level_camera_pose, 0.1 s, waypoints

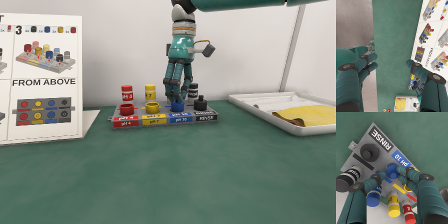R 32 109 436, -4 100 -4, -54 -5 -84, 23, tips 0 -21 145, 12 18 146, -12 21 147. L -299 -154 117, -1 100 0, -20 0 98, 64, tips 0 41 145, 12 -40 147, -12 -40 147. Base. Head -12 20. Camera 998, 0 34 94, 100 0 0
R508527359496600496446495416023t500500500i500500500m500500500 L425461279499600500480500598064t500500500i500500500m500500500 B500500500 E500500

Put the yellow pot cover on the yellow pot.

R508522359496600496446495416025t500499500i500502500 L425461279499600500481500598065 E501500
